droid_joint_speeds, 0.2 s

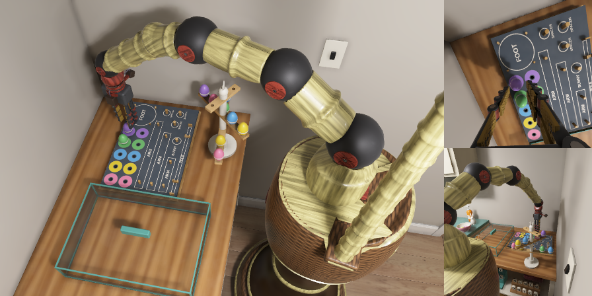R joints 9 59 21 50 0 49 -95, 790 -123 103, 0 0 -100, -100 7 0, 41. Torso joints 416. Base. Camera 147 593 1236, 19 -53 -83, -93 -35 1

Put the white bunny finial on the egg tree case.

[0.06, -0.70, 0.23, 0.60, 0.00, -0.14, 0.23, 0.65, 0.000, 0.000, 0.000, 0.00]
